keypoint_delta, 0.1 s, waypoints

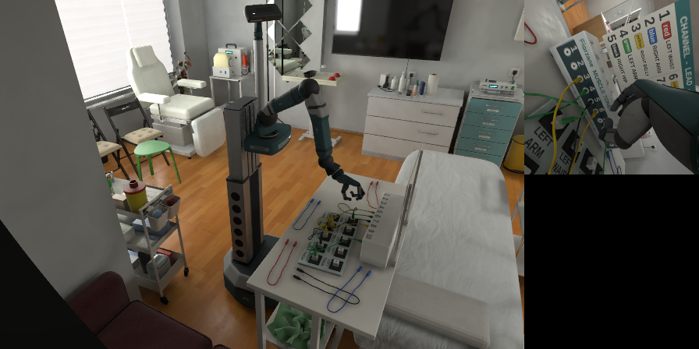R 417 924 1347, 6 86 -51, 91 -26 -32, 9, tips 18 30 107, 18 64 108, 6 44 74. Base. Camera 1915, -1 49 87, 100 3 0

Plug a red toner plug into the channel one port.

R527496519512512524518508518t500500500i500500500m500500500
